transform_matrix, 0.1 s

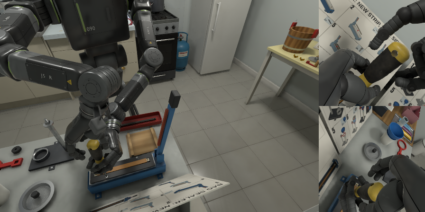R 554 -211 250, 6 14 -99, -25 -96 -15, 54, tips 15 12 124, 24 81 125, 6 82 125, -10 40 60, -22 41 54. L 564 -232 185, 40 -90 -17, -92 -40 0, 9, tips 15 -35 124, 24 -59 126, 6 -58 125, -10 -40 66, -21 -39 60. Base. Camera 877 -176 659, -63 38 -68, 52 85 -1
right matrix: 0.966 -0.252 0.060 0.554 -0.258 -0.956 0.139 -0.211 0.022 -0.150 -0.988 0.250; gripper: 0.054; thumb: 0.015 0.012 0.124; index: 0.024 0.081 0.125; middle: 0.006 0.082 0.125; ring: -0.010 0.040 0.060; little: -0.022 0.041 0.054
left matrix: 0.071 -0.915 0.397 0.564 -0.157 -0.403 -0.901 -0.232 0.985 0.001 -0.173 0.185; gripper: 0.009; thumb: 0.015 -0.035 0.124; index: 0.024 -0.059 0.126; middle: 0.006 -0.058 0.125; ring: -0.010 -0.040 0.066; little: -0.021 -0.039 0.060
base: 0.000 0.000 0.000

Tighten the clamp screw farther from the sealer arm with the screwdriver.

right matrix: 0.985 0.169 -0.016 0.553 0.170 -0.976 0.140 -0.210 0.008 -0.141 -0.990 0.258; gripper: 0.057; thumb: 0.015 0.011 0.124; index: 0.023 0.082 0.125; middle: 0.006 0.083 0.126; ring: -0.010 0.040 0.062; little: -0.021 0.040 0.057
left matrix: 0.071 -0.915 0.397 0.564 -0.158 -0.403 -0.901 -0.232 0.985 0.002 -0.173 0.185; gripper: 0.008; index: 0.024 -0.058 0.125; middle: 0.006 -0.059 0.125; ring: -0.009 -0.041 0.066
